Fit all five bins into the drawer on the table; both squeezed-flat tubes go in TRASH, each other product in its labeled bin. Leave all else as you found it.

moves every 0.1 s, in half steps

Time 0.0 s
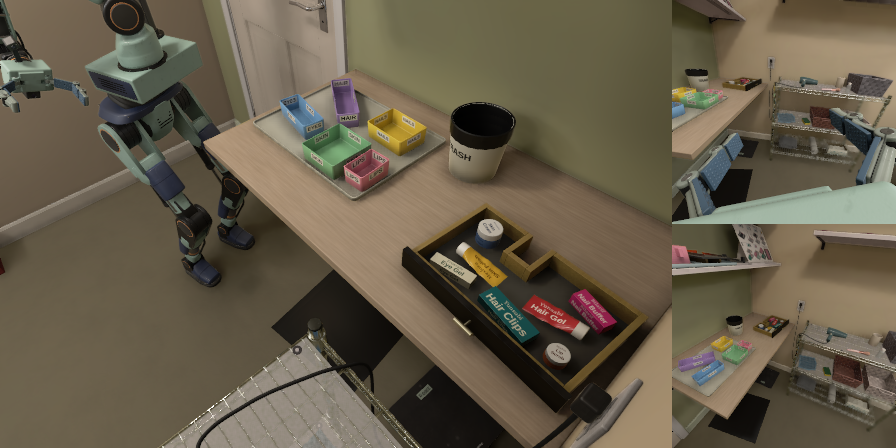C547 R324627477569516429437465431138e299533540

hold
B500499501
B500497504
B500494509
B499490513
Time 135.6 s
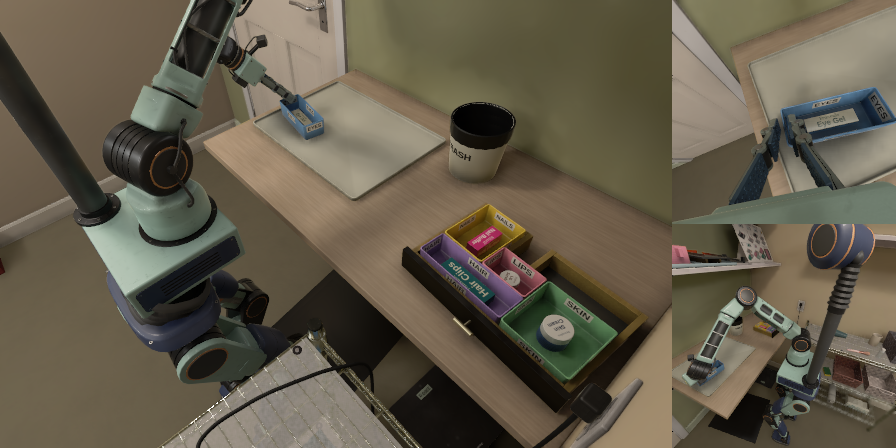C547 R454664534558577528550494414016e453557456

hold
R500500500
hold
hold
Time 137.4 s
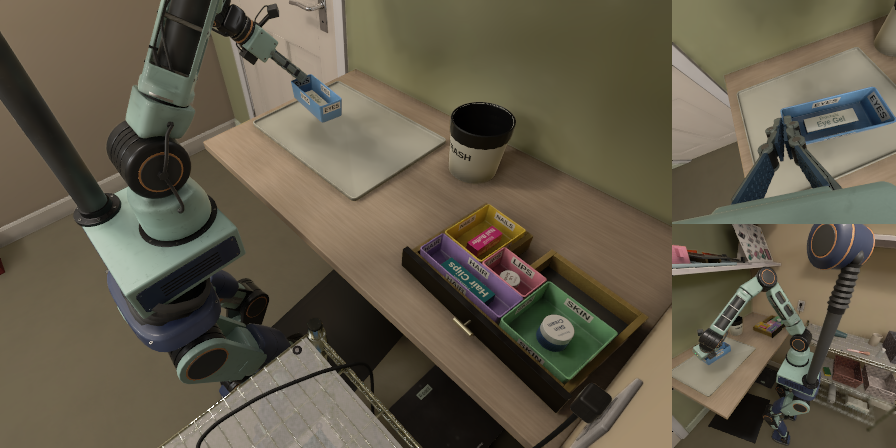C547 R468640516557577528551493414002e455535430

R569500418499500498500e499466425
R566500417
R566498417
R568498419497500500500
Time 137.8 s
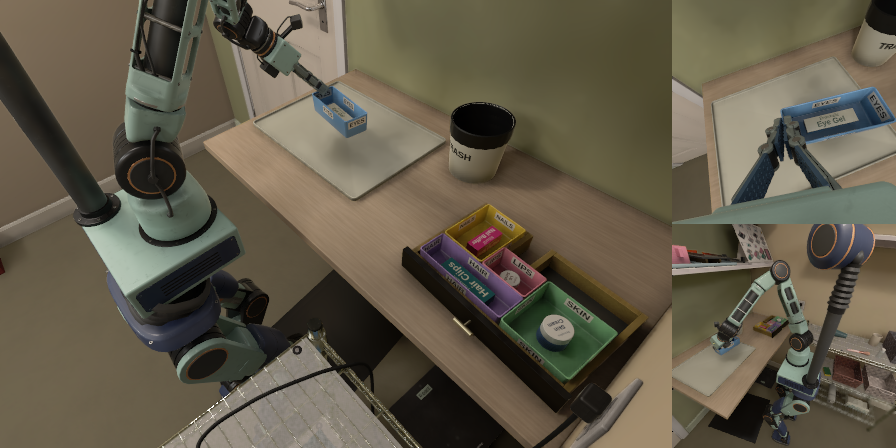C547 R483640498557577529552493415002e453528413

R569498418
R569498418e469478445
R569498418499500498500e469482451
R569498418e468484459
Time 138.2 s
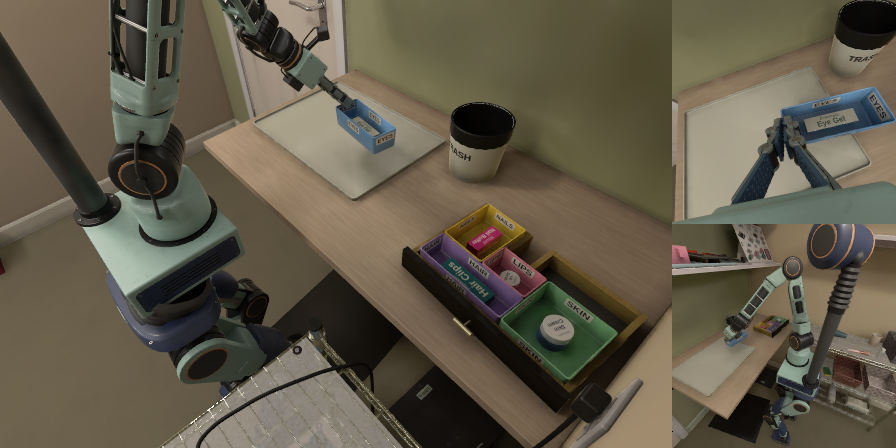C547 R499640480557577529552493415002e446523401

R566498417499500498500e469486466
R566498417499498498500
R568498419
R568500416
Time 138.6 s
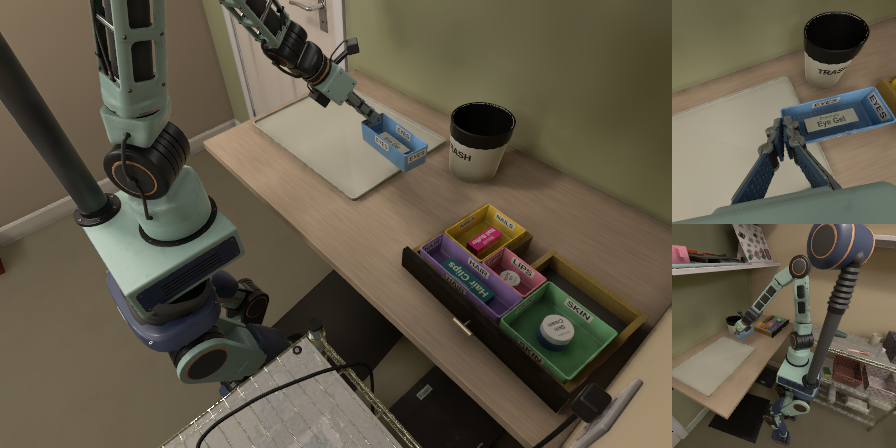C547 R514640463557577530554493416002e440520394

R568500416
R568498416499500498500
R568498416
R568498419499500498500
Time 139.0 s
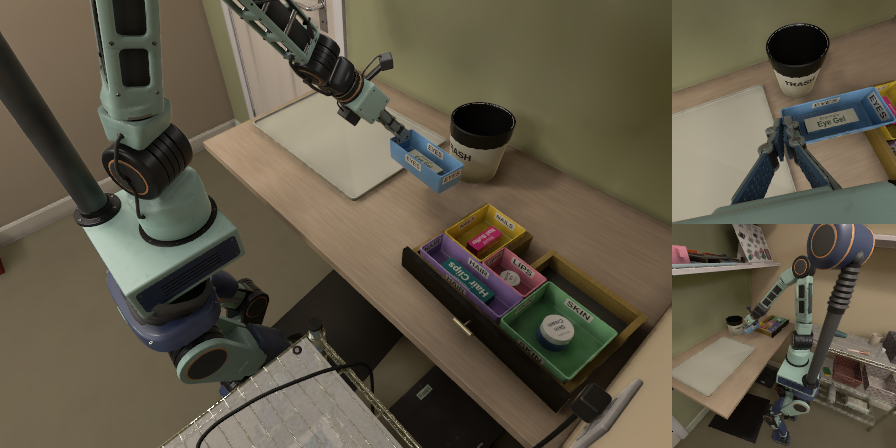C547 R529640445557577530554493416002e442521387

R569500418
R568500416499498498500
R568498416
R566498417
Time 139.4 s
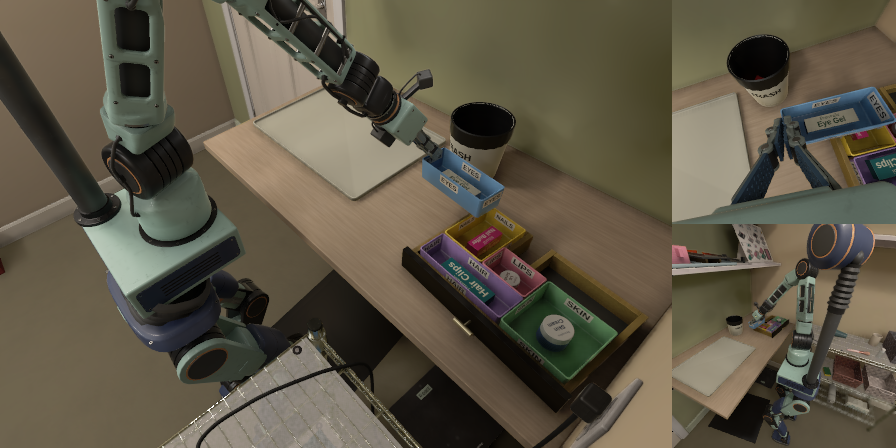C547 R544640426556577531555493417002e448524378

R568498419
R569498418499500498500
R568498416
R566498417499500498500
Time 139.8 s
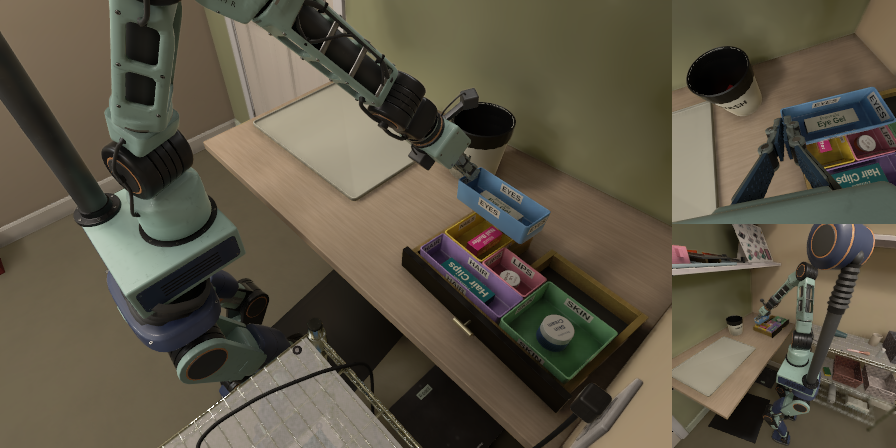C547 R559640408556577531556493417002e455528373

R568498419
R568498419499500498500
R568498419
R568502419499498498500
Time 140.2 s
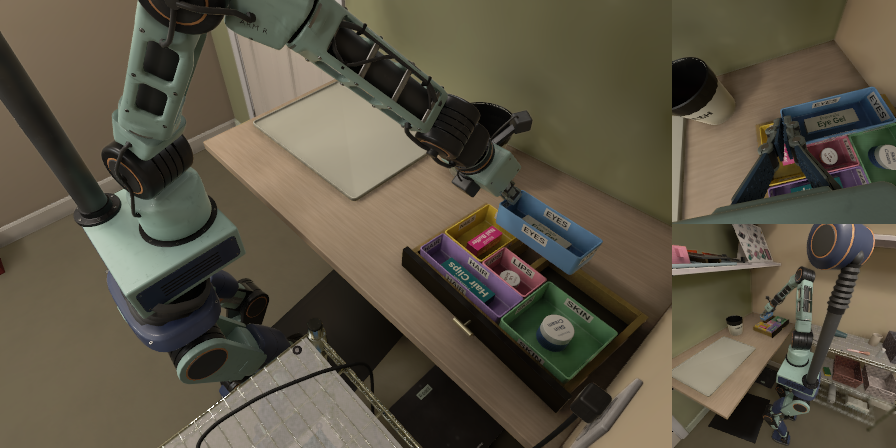C547 R574639391556577531556493418002e463534368

R565510422
R557524431
R544534447
R530532464
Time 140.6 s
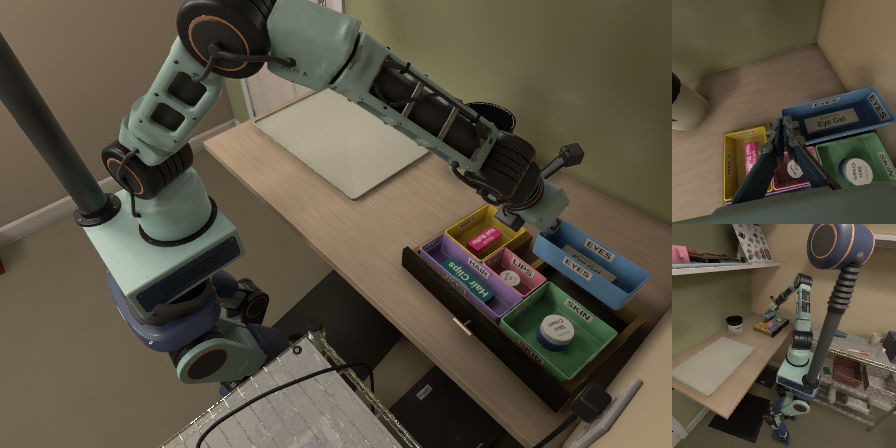C547 R586644376555577532557493418002e473544362

R516524479
R505510493499500498500e505512485
R500502500e501506489
Re500500497
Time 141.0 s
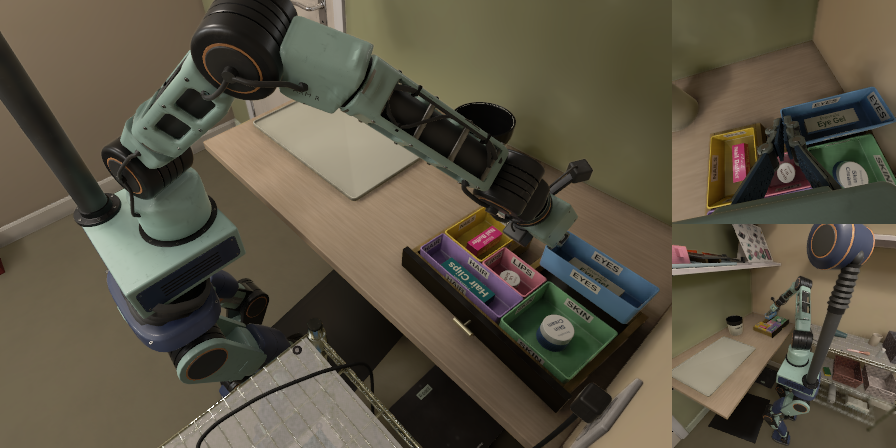C547 R588648373556577532557492418002e475547359

hold
R500500500500500500500
R500508500504500502500
R500516500507500502500
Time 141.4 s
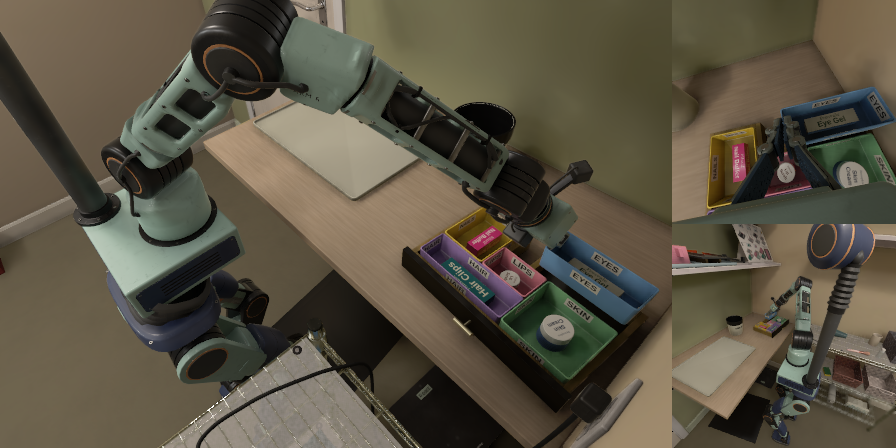C547 R588648373555577533557494418002e475548358

R500526500
R500530500
R500534500
R499532498
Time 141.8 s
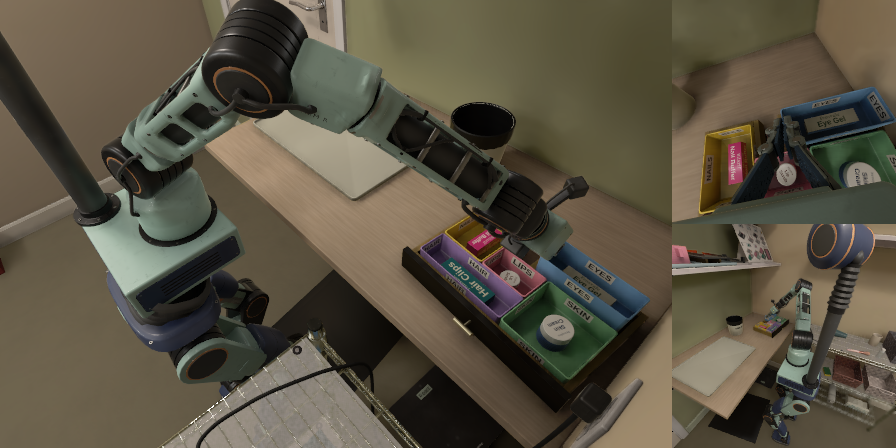C547 R588655373555576534557496418002e478552356

R499530498
R500528500
R500524500
R500520500500500500510
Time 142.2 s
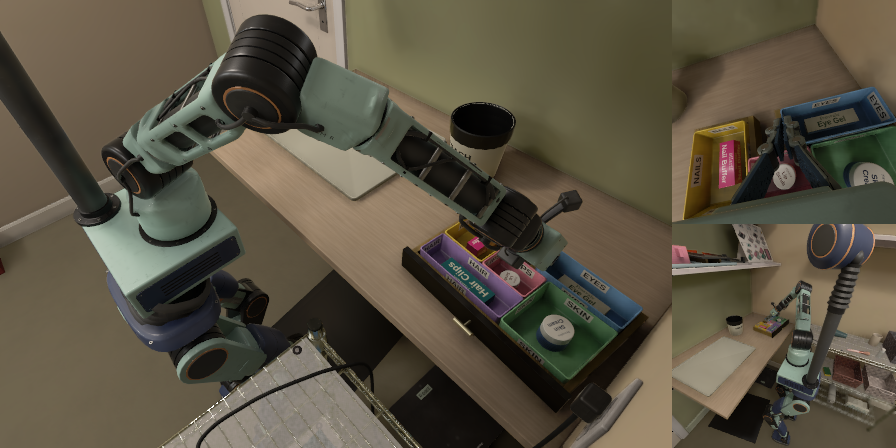C547 R588661373555576534557496418002e479555354

R500510500500500500507
R500502500
hold
hold
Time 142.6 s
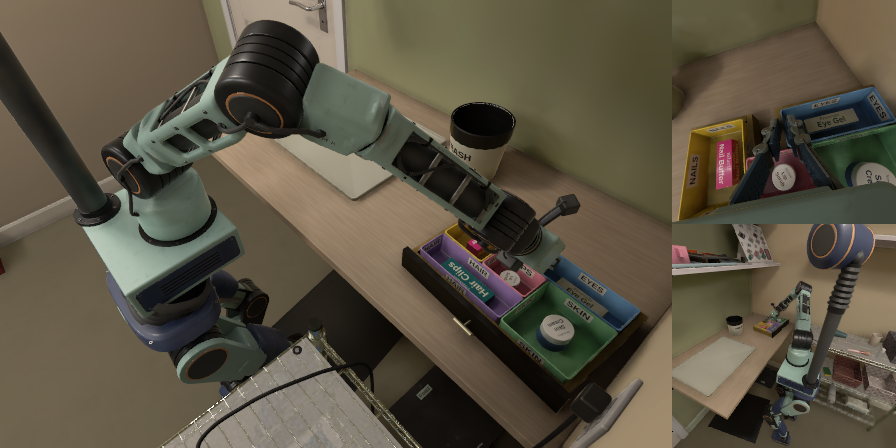C547 R588663373555576534557496418013e480556353

hold
R500488500
R498472501
R496448501500500500503
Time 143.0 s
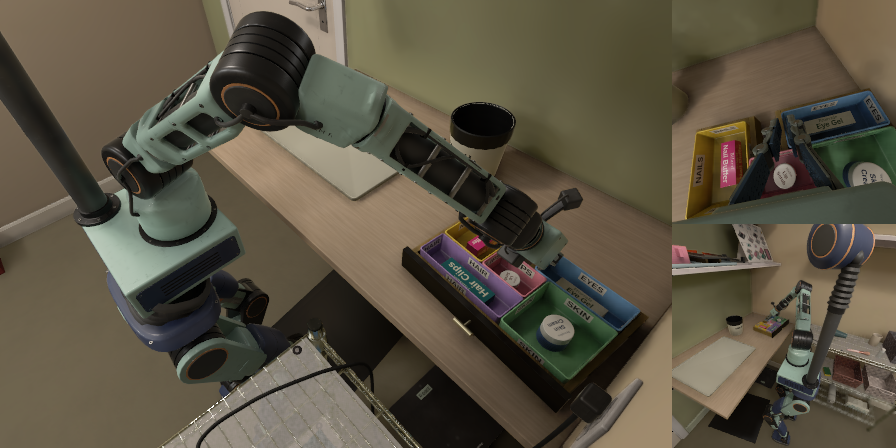C547 R588658373555576534557496418013e479554354

R488430502500500500522
R467422502
R446426504501500502529
R436438505
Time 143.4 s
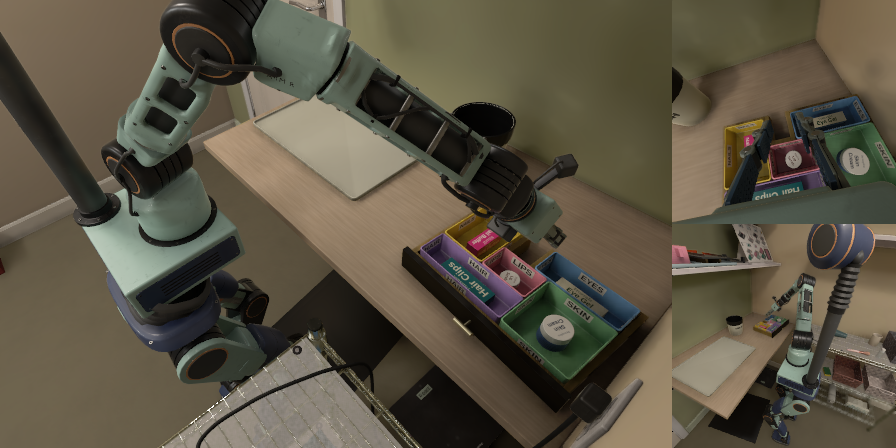C547 R580642374555576534557496418046e470542358

R440450506500500500519
R456466506
R471480503
R486492502
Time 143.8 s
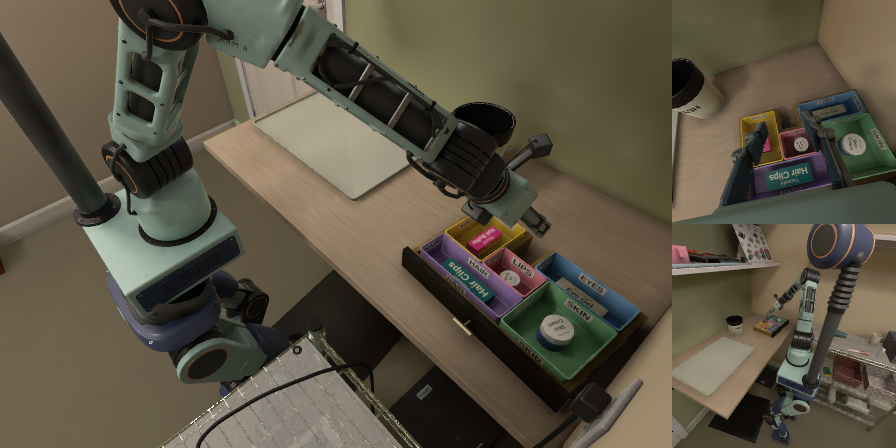C547 R571635375555576534557495418060e459534361

hold
hold
hold
hold
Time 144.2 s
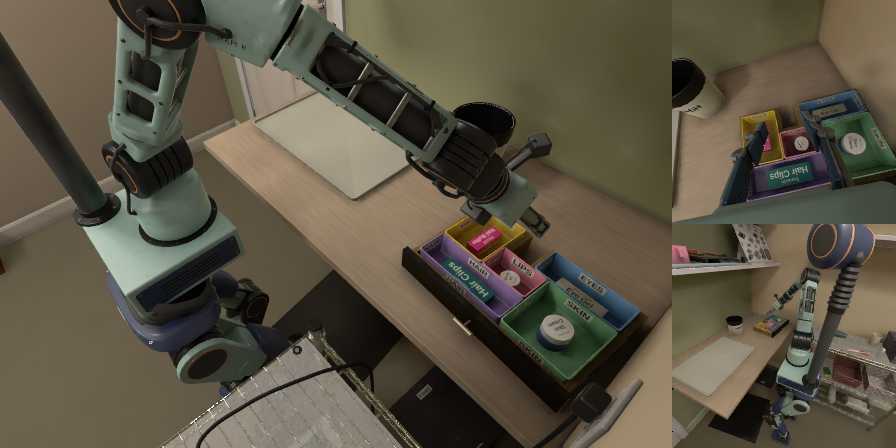C547 R571635374555576534557496418060e459534361

hold
hold
hold
hold
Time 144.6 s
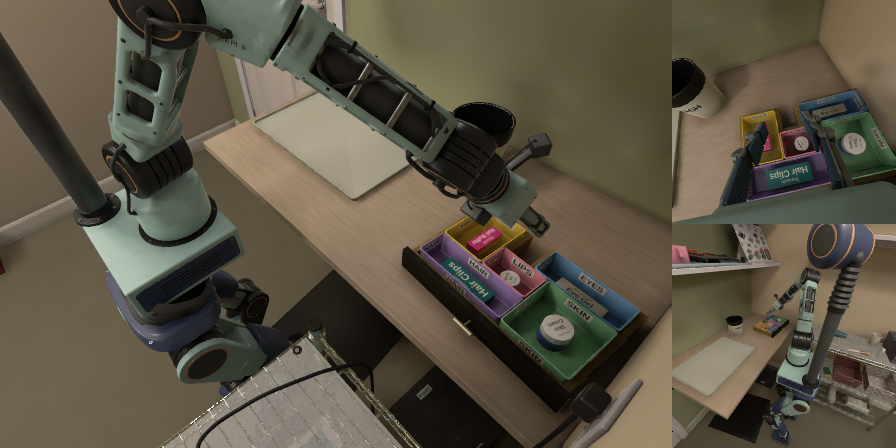C547 R571635374555576534557496418060e459534361

hold
